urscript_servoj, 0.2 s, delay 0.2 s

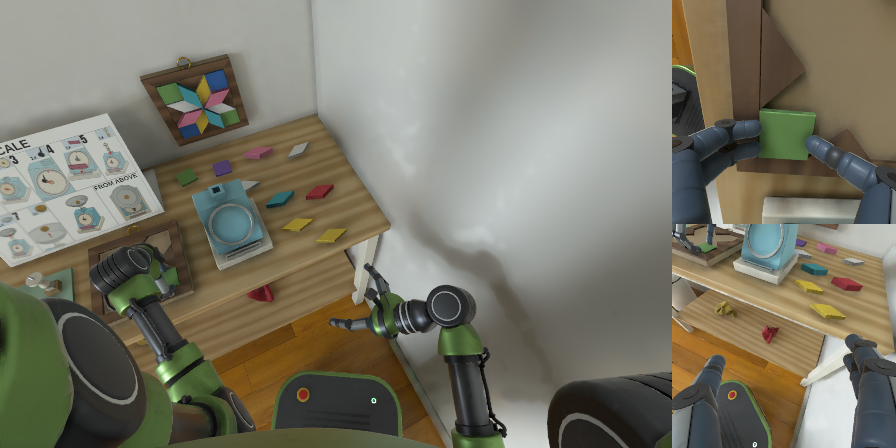R joints -9 -28 130 55 -98 28, 335 -18 908, 51 60 -62, 83 -53 17, 126, tips 0 -75 146, 12 74 147, -12 74 147. L joints 44 -10 116 11 -66 164, 367 473 829, 1 1 -100, 87 49 1, 42, tips 0 29 129, 12 -29 131, -12 -29 131. Torso joints 630. Base. Camera 99 6 1621, 51 4 -86, 7 -100 0
servoj([-0.1536, -0.4852, 2.2678, 0.9641, -1.7077, 0.4949]) # right
rq_move(0) # right
set_thumb([0.000, -0.075, 0.146]) # right
set_index([0.012, 0.074, 0.147]) # right
set_middle([-0.012, 0.074, 0.147]) # right
servoj([0.7710, -0.1795, 2.0215, 0.1855, -1.1543, 2.8633]) # left
rq_move(171) # left
set_thumb([0.000, 0.029, 0.129]) # left
set_index([0.012, -0.029, 0.131]) # left
set_middle([-0.012, -0.029, 0.131]) # left
set_torso([0.630])
set_base([0.000, 0.000, 0.0000])

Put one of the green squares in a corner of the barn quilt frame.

servoj([0.7706, -0.1765, 2.0199, 0.1852, -1.1569, 2.8642]) # left
rq_move(157) # left
set_thumb([0.000, 0.033, 0.130]) # left
set_index([0.012, -0.032, 0.131]) # left
set_middle([-0.012, -0.032, 0.131]) # left
set_base([0.000, 0.000, -0.0007])
